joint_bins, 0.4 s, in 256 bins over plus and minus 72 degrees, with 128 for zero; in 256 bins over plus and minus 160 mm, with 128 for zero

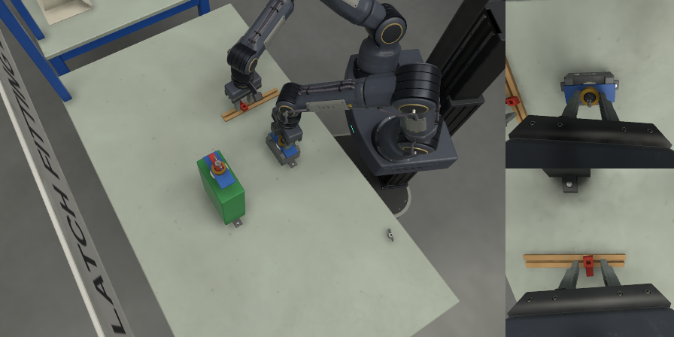R joints -2 57 37 72 -50 76 -71, 551 -29 41, 0 0 -100, 87 49 0, 40. L joints -21 27 -7 104 -20 56 -136, 440 137 67, 0 0 -100, -30 96 0, 35. Torso joints 493. Base. Camera 611 711 1158, -5 -41 -91, -99 11 1

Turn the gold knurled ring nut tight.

128 128 128 128 128 128 128 94 128 128 128 128 128 128 128 104 128 128 128 128
